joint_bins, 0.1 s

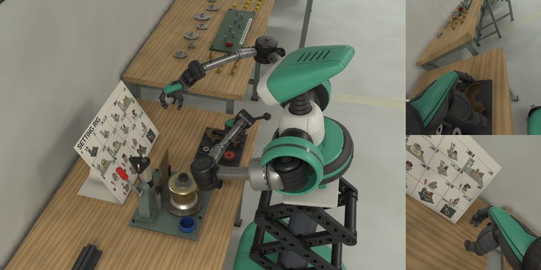R joints 104 56 -91 105 62 -67 56, 596 -200 151, 0 0 -100, 100 0 0, 41, tips 15 19 124, 24 75 125, 7 75 125, -10 40 66, -22 39 60. L joints 80 2 -95 108 38 -68 54, 309 -218 28, 0 0 -100, -53 85 0, 90, tips 15 6 124, 24 -99 125, 6 -99 125, -10 -40 66, -21 -39 60. Torso joints 184. Base. Camera 88 1183 1321, 19 -71 -67, -96 -27 1

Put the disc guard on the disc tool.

128 128 128 128 128 128 128 108 128 128 128 128 128 128 128 128 128 128 128 128 128 128 128 128 128 128 128 128 128 128 235 128 127 128 128 129 128 128 129 128 128 128 128 128 128 128 128 128 128 128
